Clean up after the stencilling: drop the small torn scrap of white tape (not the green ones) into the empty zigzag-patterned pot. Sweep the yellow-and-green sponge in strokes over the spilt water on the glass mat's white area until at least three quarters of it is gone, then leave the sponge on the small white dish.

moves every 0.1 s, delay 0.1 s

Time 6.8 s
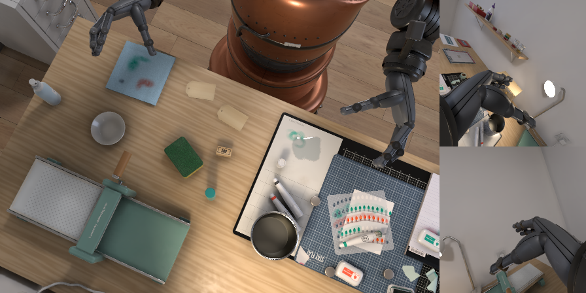C579 R457676330508515402409460486081t513490603i518589604m503590605r489590602e475613409 L557657285417511445444485582081t513510603i518411604m503411605r489410602e616605380

hold
Lm500501500
Li498500500m500516499r500509501
Li496500500m500537488r500536496
Li496500500m501547468r502554473
Li497500500m502536463r502545457
Lm501517472r502522461
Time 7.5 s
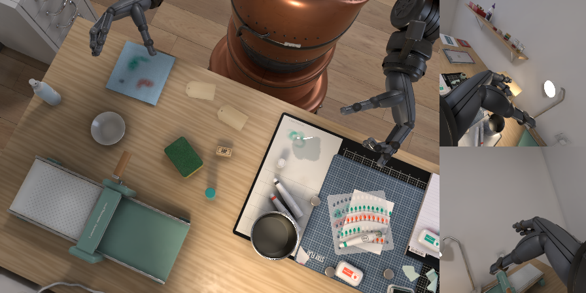C579 R457676330508515402409460486081t513490603i518589604m503590605r489590602e475613409 L557657285417511445444485582065t513510603i514411604m504454585r490456589e616605380

hold
Lm500502494
Lt500499500i500501500m500500496r500499496
L500503499500501499500t500492501i499509500
L500508497500501498500t500488496i500513494
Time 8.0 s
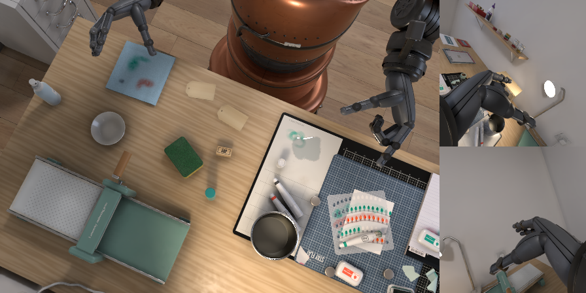C579 R457676330508515402409460486081t513490603i518589604m503590605r489590602e475613409 L557657285417511446444485582059t513510603i513412604m505464563r491467557e616605380

L501516493501502496500t500485490i500515488
L501524490501504494500t500487487i500511488
L501534486502506492500t500489490i500510493
L502542482502508490500t501489494i501510497
L502548480502508488500t501490498i501510499
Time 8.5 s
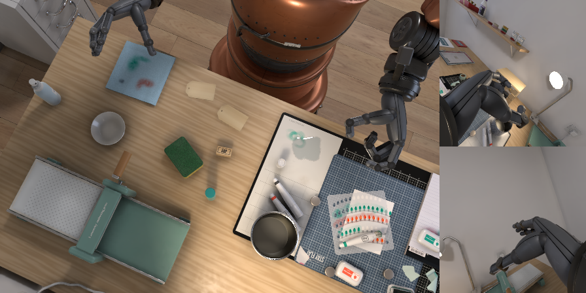C579 R457677330508515402409460486081t513490603i518589604m503590605r489590602e475613409 L557668281415520451448488585030t513491593i513432592m505463563r491466556e614607370

L501549480502508488500t501490499
L501550479502509487500t500495499i501504498m501500499r500500499
L502551479502509487500t499500500i501504500m501500500
L502551479503508488500t500498500i500503500
L501550479503508488500t500495498i501510497m500500498r500500498
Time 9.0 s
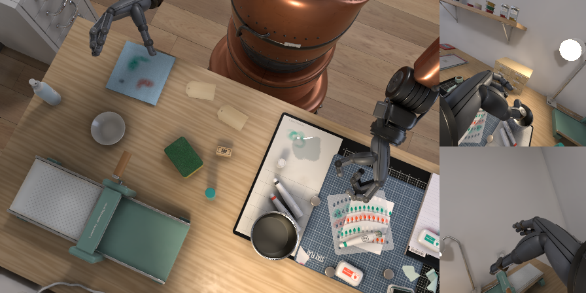C579 R457677330508515402409460486081t513490603i518589604m503590605r489590602e475613409 L557696270416541466461496592014t514479590i514443590m505463562r491466555e612618348

L500550480502509487500t501498500i500501500m499500500r500500501
L501551480502509487500t501497499i501503499r500500501
L501551479502508487500t501491497i501507497m500500499r500500499
L501549479502508488500t500499500i500501500m500500501r501500500
L500548479502507489500t500502501i499496502
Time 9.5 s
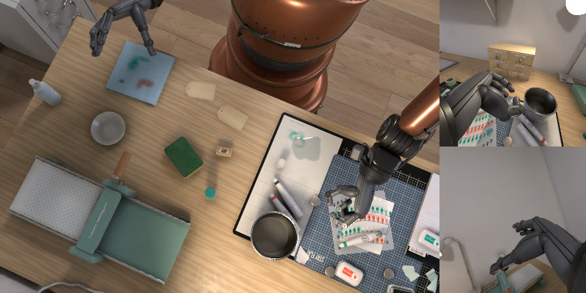C579 R457677330508515402409460486081t513490603i518589604m503590605r489590602e475613409 L558727257425563482477500597002t515472588i516451589m505463561r491466555e608636330

L500545478502506490500r500500501
L500540477501505493500
L501535477501503495500t500501501e496538485
L502528479500502497500e497534489
L501521481
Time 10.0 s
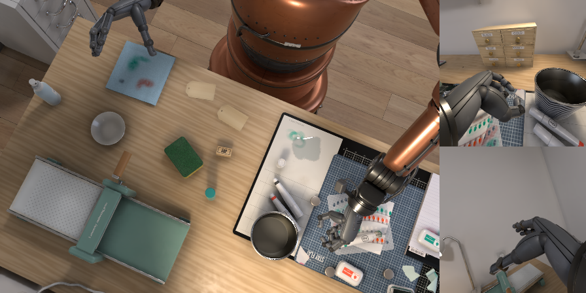C579 R457677330508515402409460486081t513490603i518589604m503590605r489590602e475613409 L558750245433574491486500599009t514476590i515445591m505463563r492466555e606657320

L501515486
L501509491
L500504495
hold
L500500500
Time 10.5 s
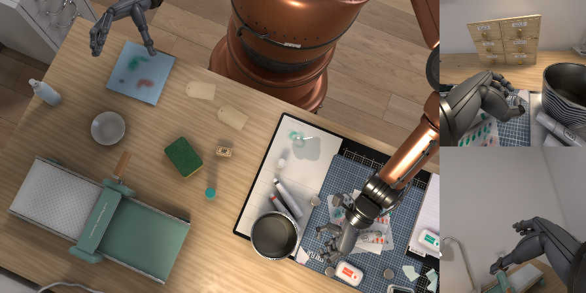C579 R457677330508515402409460486081t513490603i518589604m503590605r489590602e475613410 L559756239434574491487500599009t514476591i515445591m505463563r492466555e606668317

hold
hold
L498501499501500499500
L495504496501500497500
L491510492501500495500
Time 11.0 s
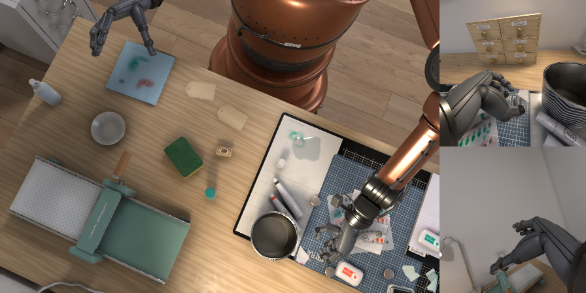C579 R457677330508515402409460486081t513490603i518589604m503590605r489590602e475613409 L558757239435575491486500599009t514476591i515445591m505463563r492466555e606669317

L487517487501500492500
L486520487501500491500
L487519489501500492500
L491516492500500495500
L495514495
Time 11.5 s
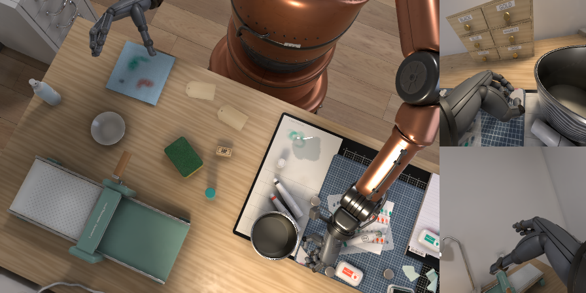C579 R457677330508515402409460486081t513490603i518589604m503590605r489590602e475613409 L553765234444583493486499599009t514476591i515445591m505463563r492466555e597678315

L498510497
L500507499
L500504500
hold
hold
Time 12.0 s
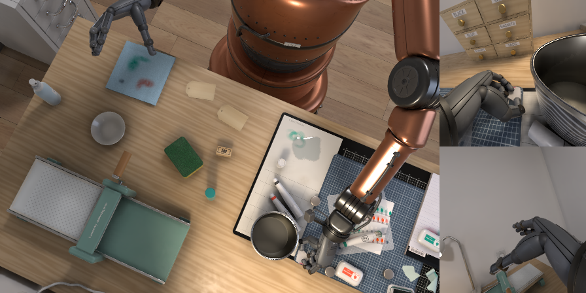C579 R457676330508515402409460486081t513490603i518589604m503590605r489590602e475613409 L551769232446584492486500599009t515476590i515446591m505463563r492466555e595684315

hold
L499504501t499495500i500504501
hold
Li500504501
L500504501501500499500i500504500
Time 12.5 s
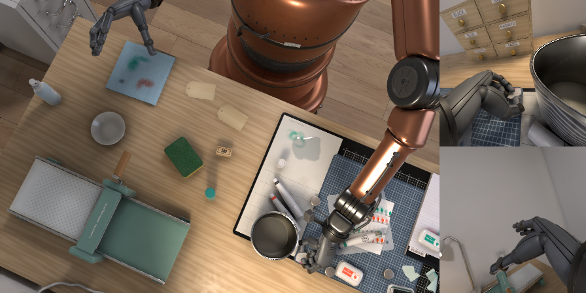C579 R457677330508515402409460486081t513490603i518589604m503590605r489590602e475613409 L551770232446584492486501599004t515473590i515449591m505464563r492466555e595684315

Li500504500
Li500504500
Lt499504501i500504501
Li500504501
Li500504500
